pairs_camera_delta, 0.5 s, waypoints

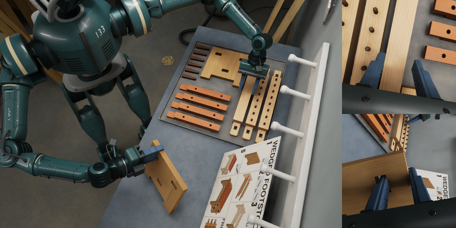R -43 128 933, 82 -27 50, 23 -65 -73, 31. L 321 -103 1163, -12 81 57, -92 -31 24, 45. Base. Camera 1863, -7 -51 -86

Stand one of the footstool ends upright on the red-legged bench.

R: position x=-36 y=+3 z=-6 rotation rx=+8.5 ry=+19.0 rz=-0.7 grip=-31 | L: position x=+0 y=+0 z=+0 | base forward=+0 left=+0 turn_left=+0.0
